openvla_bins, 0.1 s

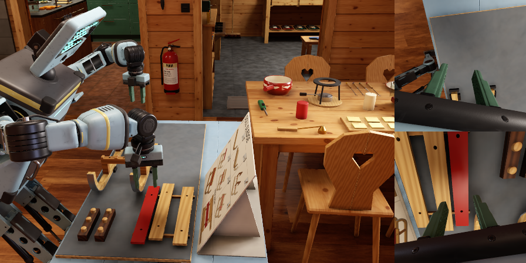R -159 161 1216, 1 90 43, -99 6 -10, 44. L -268 -143 1761, 1 91 41, 92 16 -36, 44. Base. Camera 777, -1 -91 -42

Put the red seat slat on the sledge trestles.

129 140 130 127 136 132 102 128 128 128 128 128 128 101 128 128 128
